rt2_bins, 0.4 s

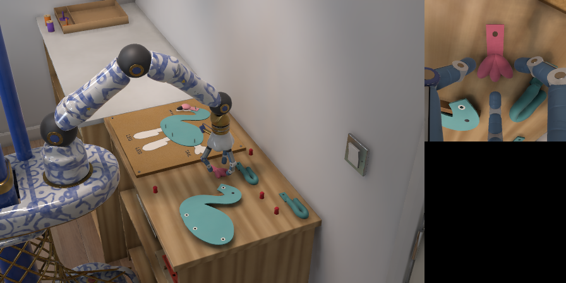R 557 -100 35, 0 0 -100, 99 -16 0, 57, tips 0 -36 147, 31 18 147, -31 18 147. Base. Camera -20 -1472 1151, 31 77 -56, 92 -38 -2

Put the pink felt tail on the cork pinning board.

0 128 128 114 128 128 128 177 128 134 128 122 124 128 134 124 128 128 128 128
